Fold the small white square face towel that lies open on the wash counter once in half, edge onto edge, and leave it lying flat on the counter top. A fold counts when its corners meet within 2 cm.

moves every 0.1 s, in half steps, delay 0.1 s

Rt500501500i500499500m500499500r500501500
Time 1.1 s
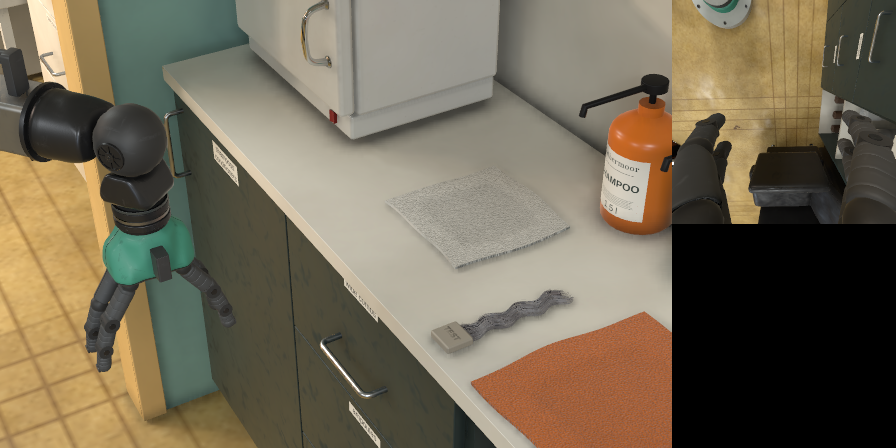C534 R443701493500600500588500547126t518426647i518574647m482574647r482426647e420639504

R504500518t500509500i500491500m500491500r500509500
R508500548t500512500i500488500m500488500r500512500
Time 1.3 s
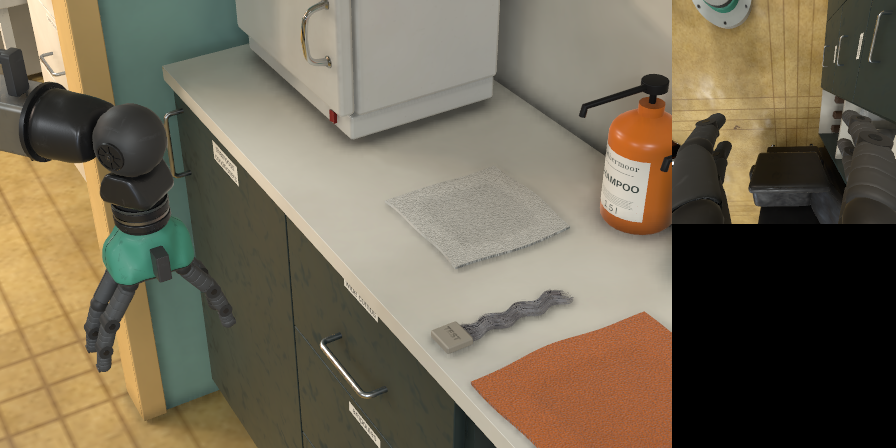C534 R443701494500600500588500547126t518427647i518573647m482573647r482427647e420639504

R516500576t500511500i500489500m500489500r500511500
R526500592t500508499i500490499m500490499r500510499
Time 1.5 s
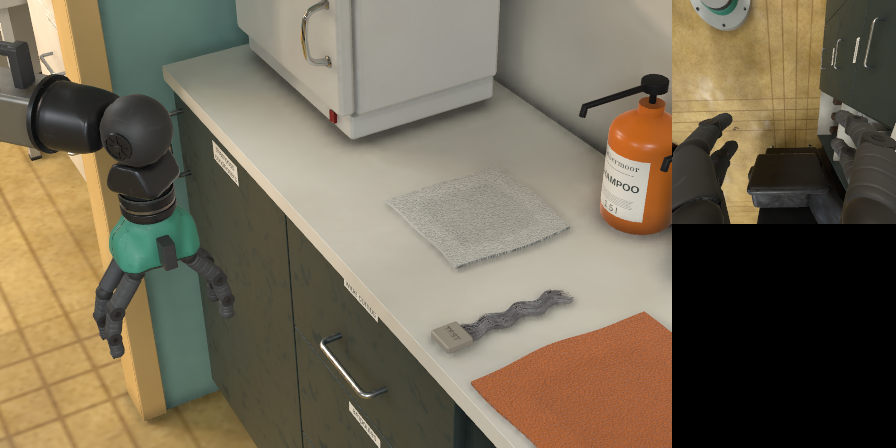C534 R444701500500600500588500547112t518436647i518564647m482564647r482436647e421639508

R536500599t500506500i500489500m500489500r500511500
R542500599t500505500i500489500m500489500r500511500
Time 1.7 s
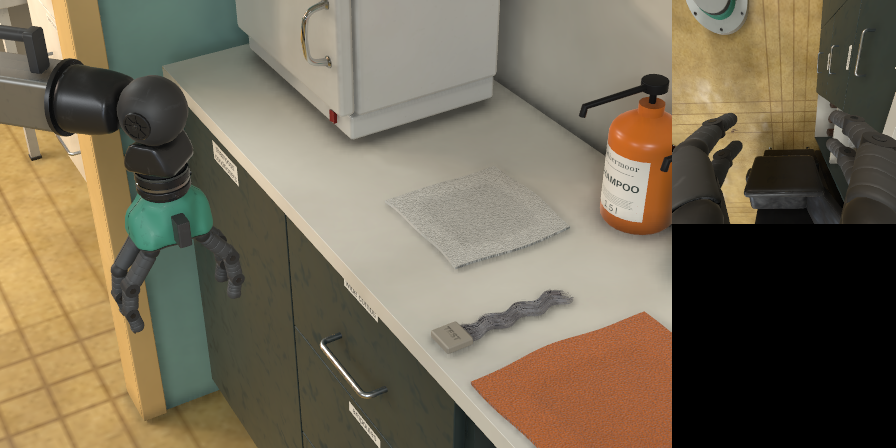C534 R448701511500600500588500547101t518441647i518558647m482558647r482442647e423639517

R547500596t500506500i500488500m500488500r500512500
R555500592t500507500i500489500m500489500r500511500
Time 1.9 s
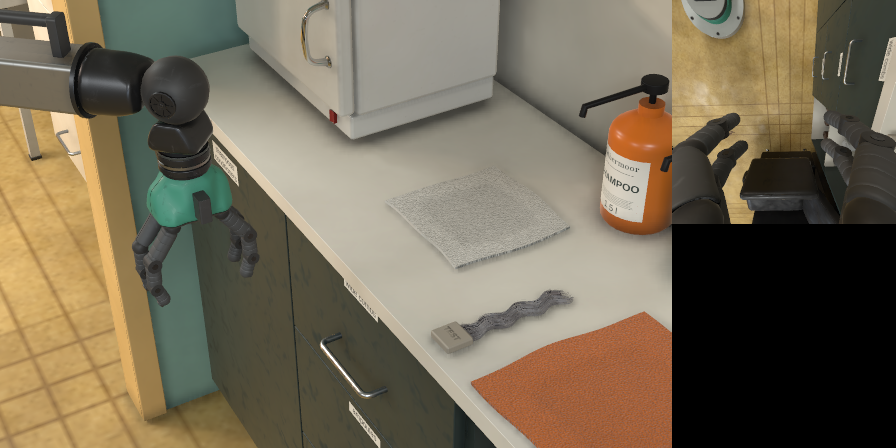C534 R452701522500600500588500547091t518444647i518551647m482551647r482449647e427639526

R560500589t500508500i500489500m500489500r500511500
R562500588t500508500i500495500m500495500r500505500
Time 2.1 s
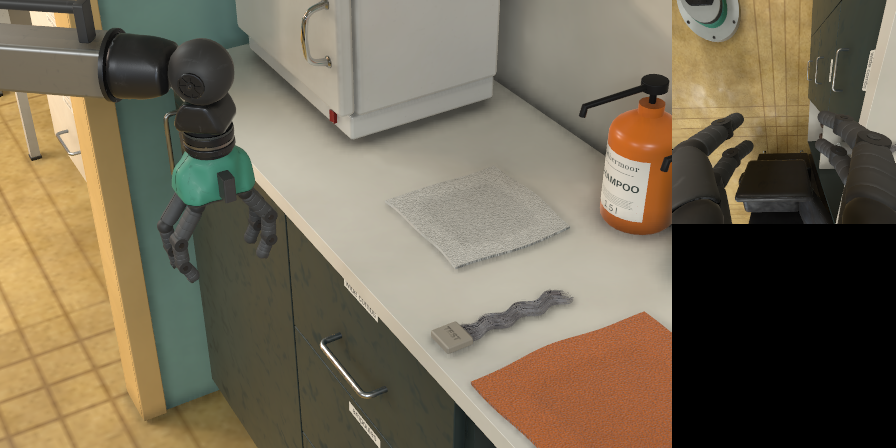C534 R459701532500600500588500547080t518448647i518544647m482544647r482455647e433639535

R565500585t500509500i500495500m500495500r500505500
R570500582t500509500
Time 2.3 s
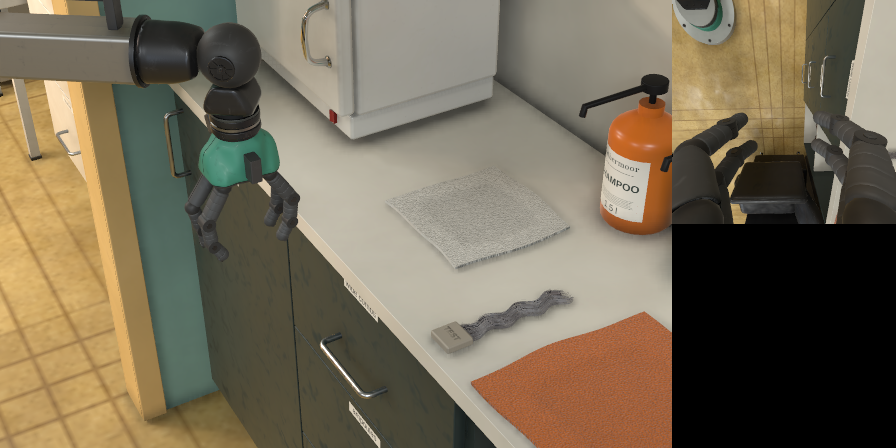C534 R466701541500600500588500547071t518453647i518541647m482541647r482459647e439639544

R573500580t500501500i500493499m500493499r500507499
R574500578t500515498i500474494m500474494r500526494
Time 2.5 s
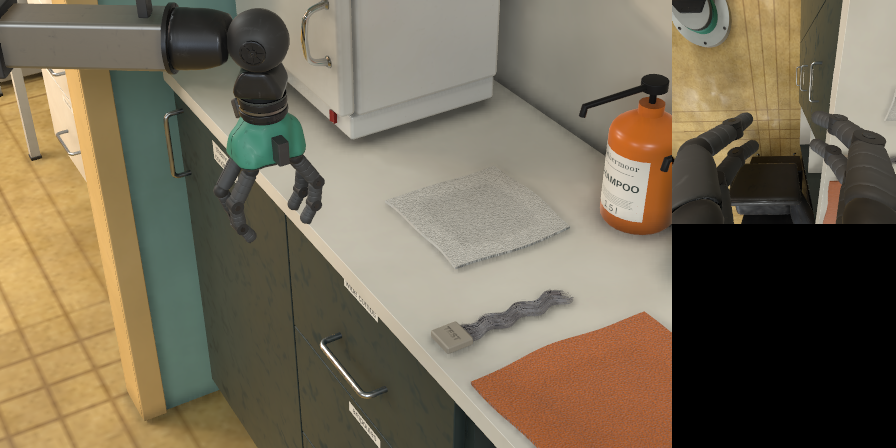C534 R474701550500600500588500547064t518459647i518539647m482539647r482461647e447639551

R576500577501502499500t500504499i500494499m500494499r500506499
R577500575t500518497i500483496m500483496r500517496
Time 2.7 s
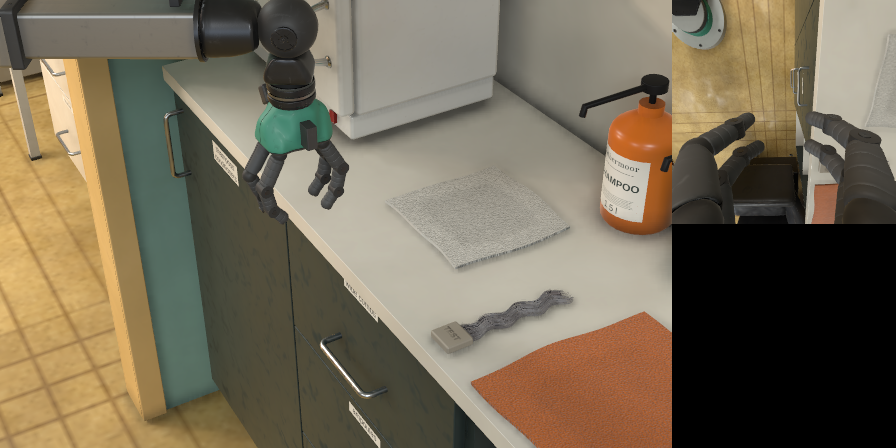C534 R482701559500600500588500547046t518464646i518526644m482526644r482474644e455639559

R579500571t500496501i500514503m500514503r500486503
R580500570500500500500
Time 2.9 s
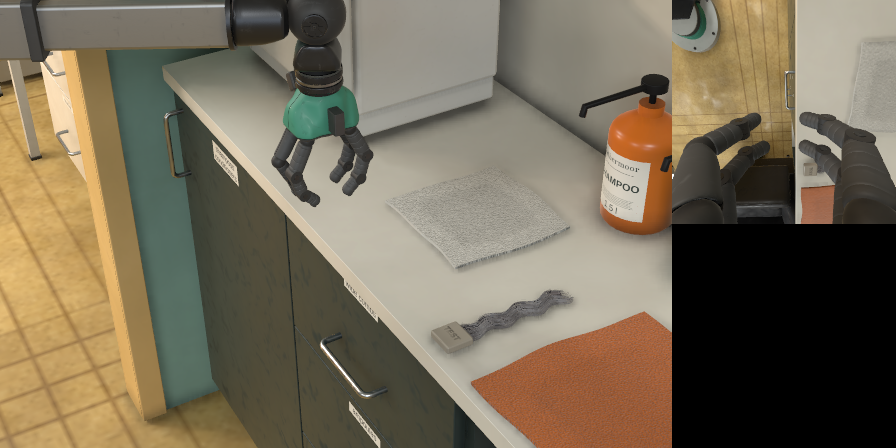C534 R490701567500600500589500547036t518471645i518523644m482523644r482477644e463639566

R582500568
R584500568
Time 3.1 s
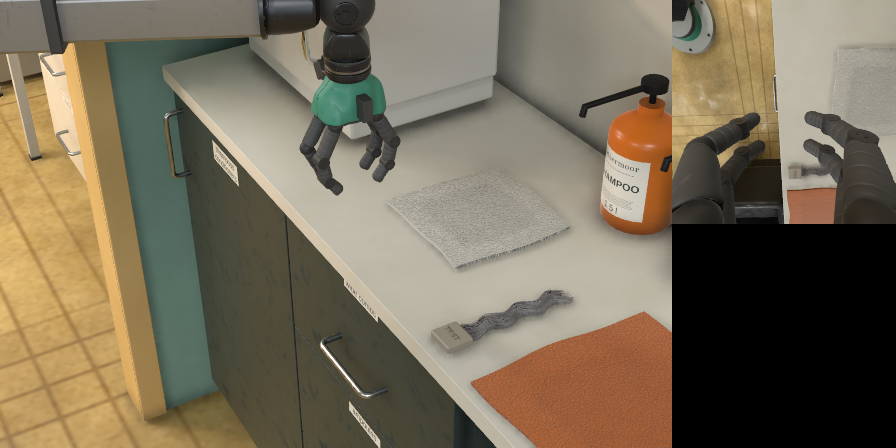C534 R499701575500600500589500546053t518465647i518534647m482534647r482466647e472639573

R584500568
R584500566
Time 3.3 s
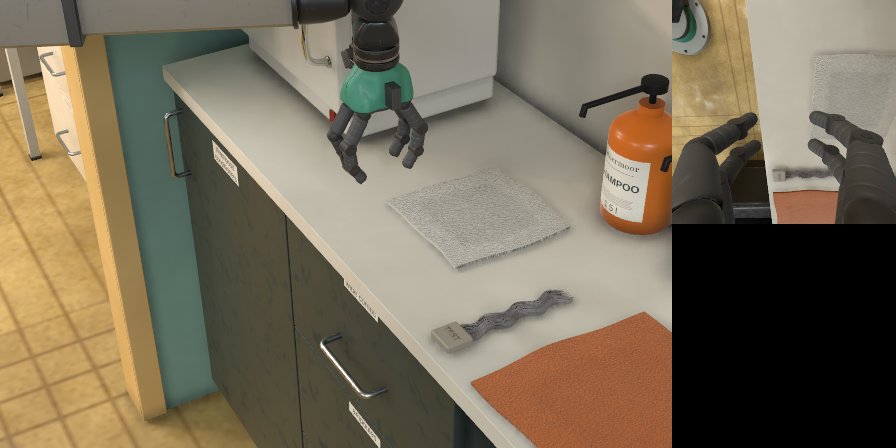C534 R509701583500600500589500546058t518463647i518537647m482537647r482463647e481639580

R576500557
R565500546
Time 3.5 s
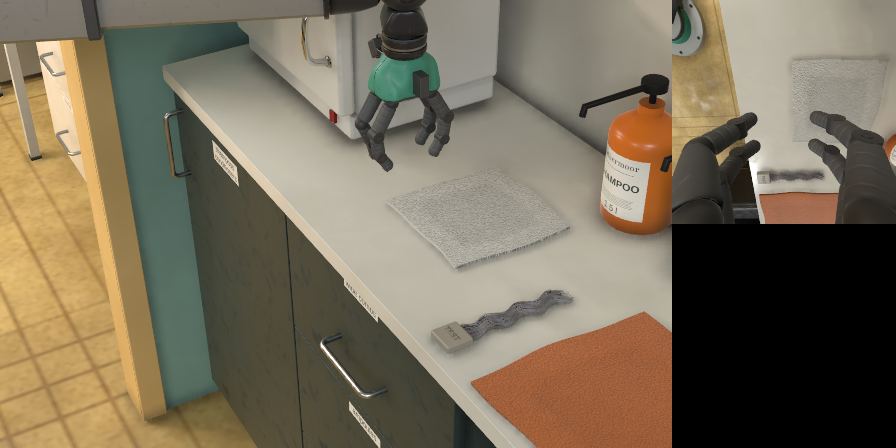C534 R518701590500600500589500547058t518463647i518537647m482537647r482463647e491639587

R545500531
R524500519
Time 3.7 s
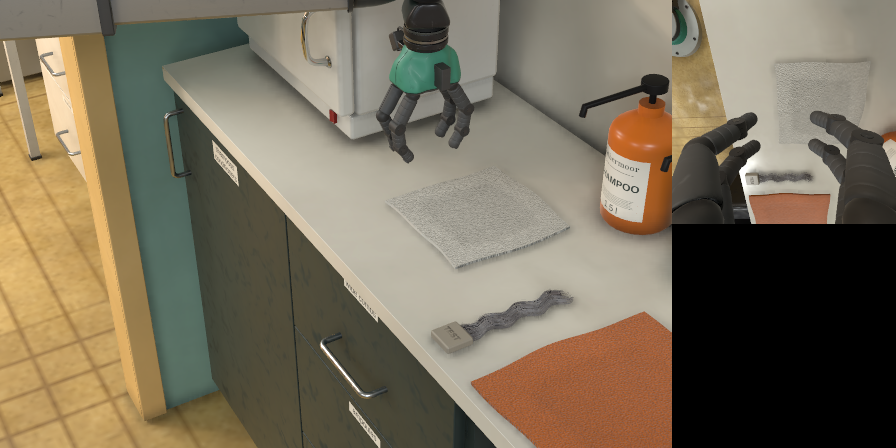C534 R524701594500600500589500546058t518463647i518537647m482537647r482463647e498639591

R507500507
R501500501
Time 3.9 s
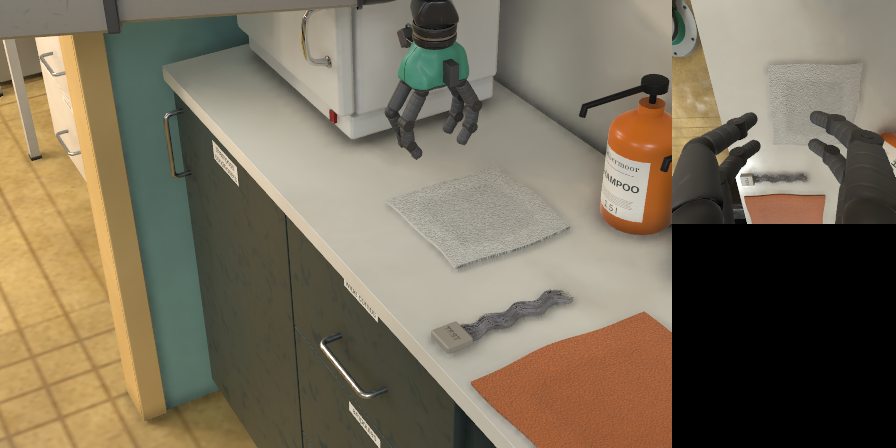C534 R526701596500600500589500547058t518463647i518537647m482537647r482463647e501639593

hold
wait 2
R500504500
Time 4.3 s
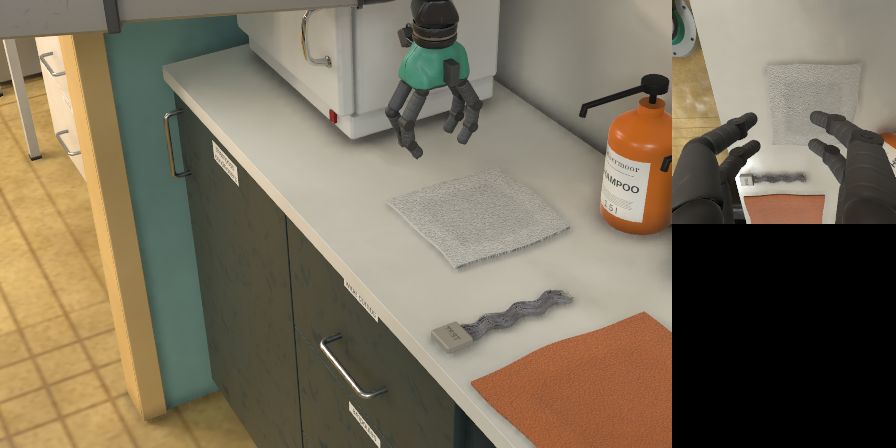C534 R526701596500600500589500547058t518463647i518537647m482537647r482463647e501639594

R500516500e500516500
R500532500e500532500
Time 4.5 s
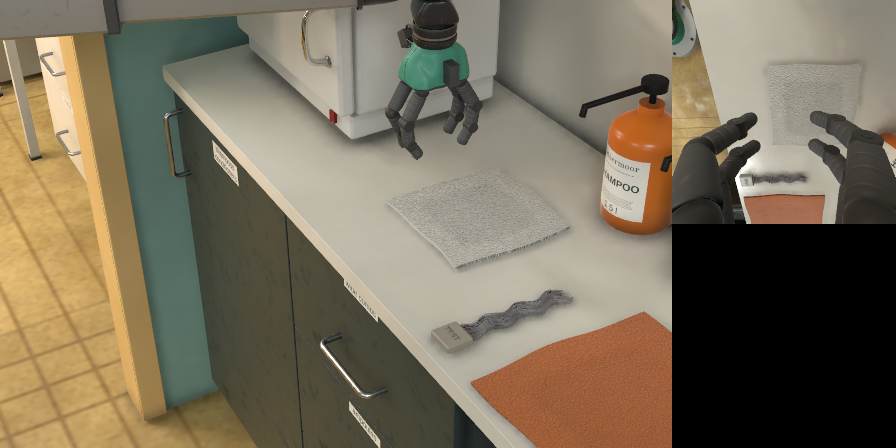C534 R526702596500600500589500546058t518463647i518537647m482537647r482463647e501640594

R500548500e500540500
R500558500e500544500
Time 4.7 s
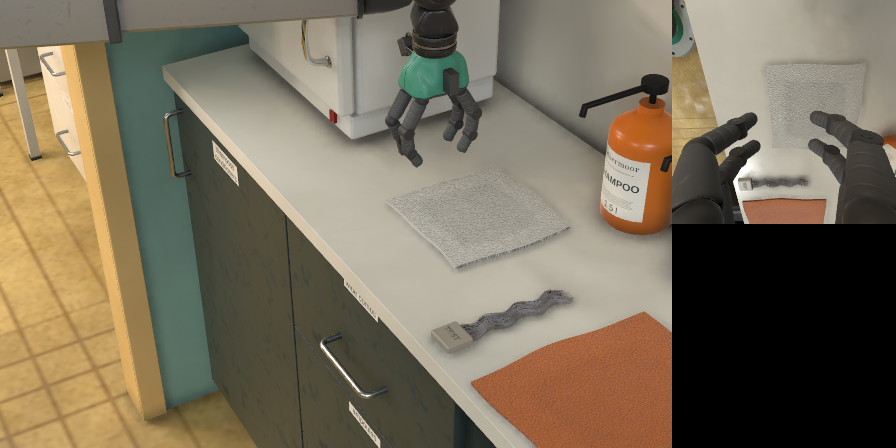C534 R526706596500600500589500546058t518463647i518537647m482537647r482463647e501643594

R500556500e500544500
R500556500e500544500
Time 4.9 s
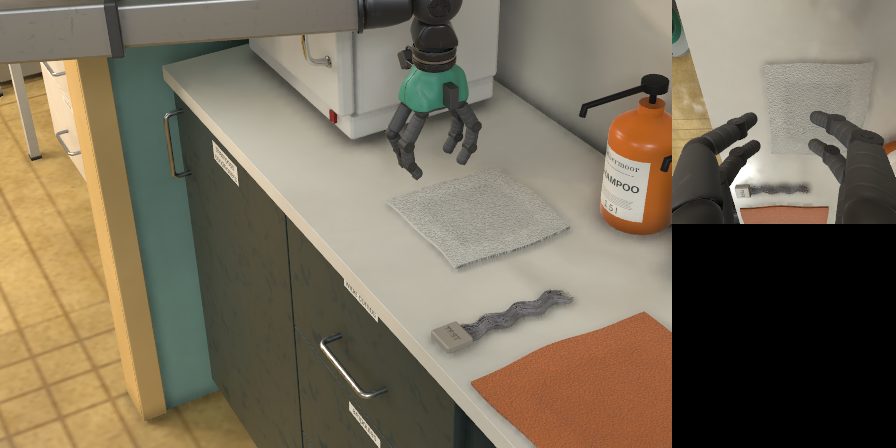C534 R526711596500600500589500546058t518463647i518537647m482537647r482463647e501648594

R500556500e500544500
R500556500e500544500
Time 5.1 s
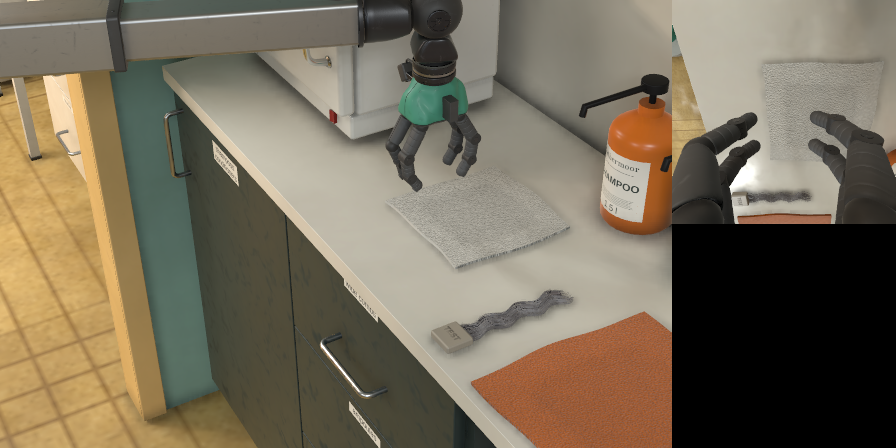C534 R526716596500600500589500546058t518463647i518537647m482537647r482463647e501653594

R500554500e501544499
R500544500e501544499
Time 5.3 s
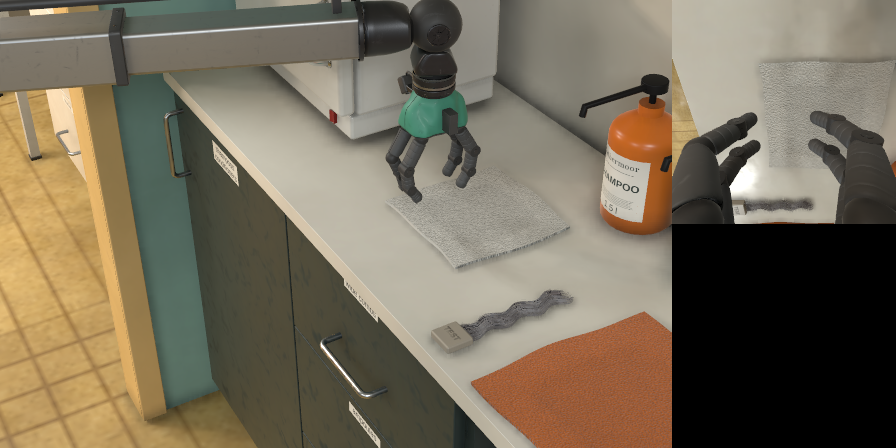C534 R526721596500600500589500546058t518463647i518537647m482537647r482463647e501658594

R500526500e500526500
hold
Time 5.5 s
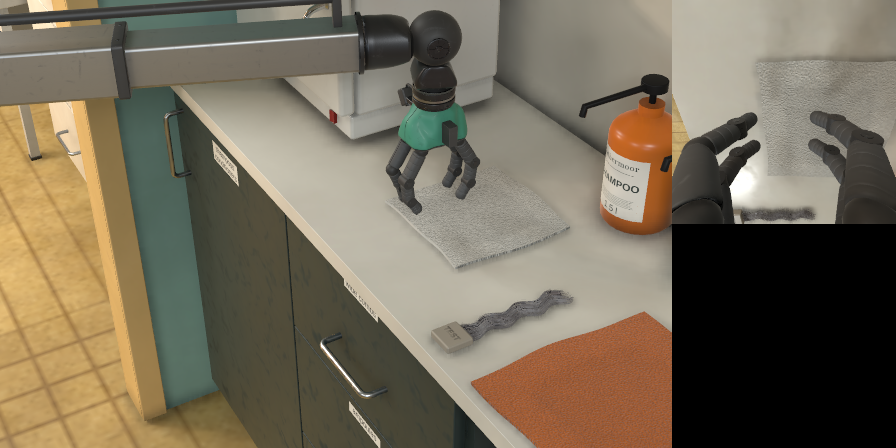C534 R526725596500600500589500546058t518463647i518537647m482537647r482463647e501663594

hold
R501498490501500499500
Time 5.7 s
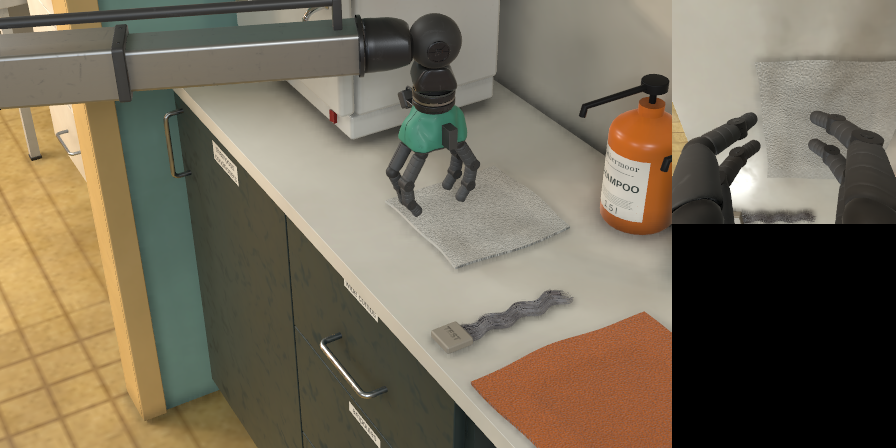C534 R526725596500600500589500546058t518463647i518537647m482537647r482463647e501664594

R503500480503500494500
R503500475504498493500
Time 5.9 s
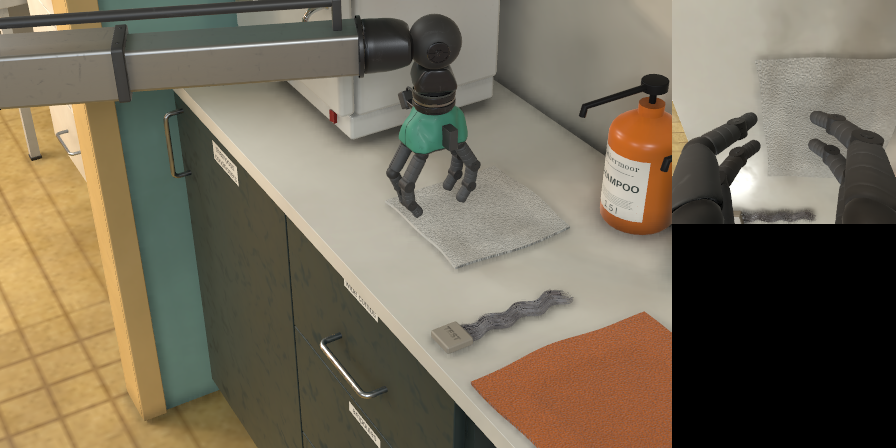C534 R527725594501600501589499546058t518463647i518537647m482537647r482463647e501664593

R502498479503498494500
R503500486
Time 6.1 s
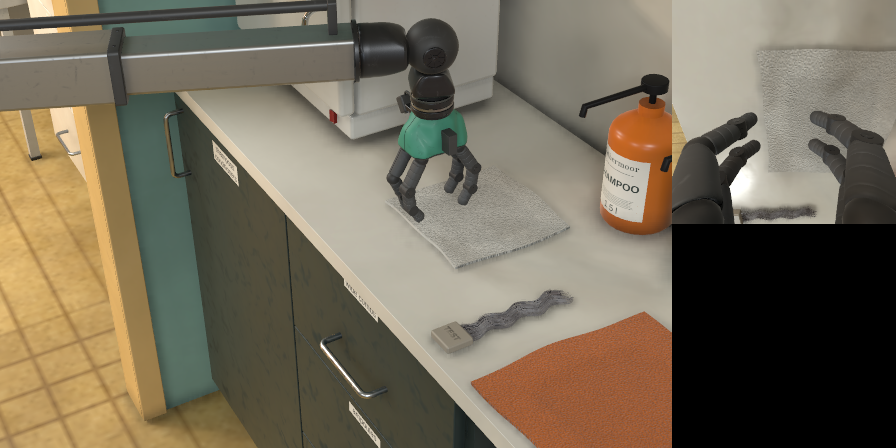C534 R527725592504600502588496547058t518463647i518537647m482537647r482463647e500664589

R501500493501500499500
hold
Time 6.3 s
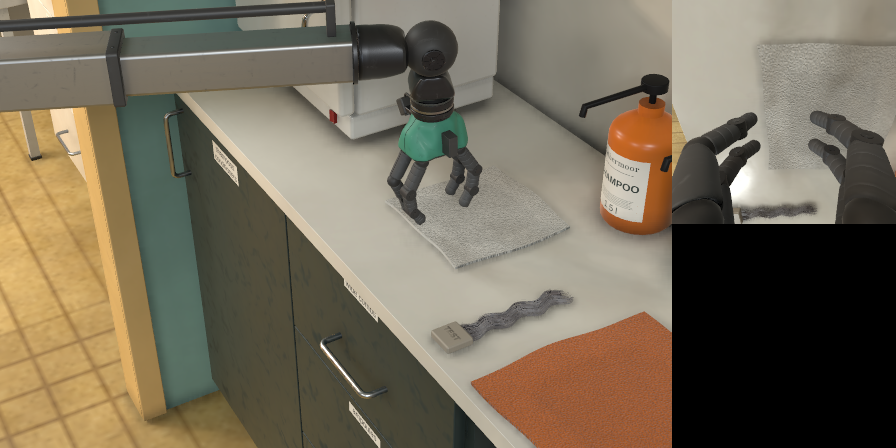C534 R527725591505600502588495547058t518463647i518537647m482537647r482463647e499664588

hold
R500500500
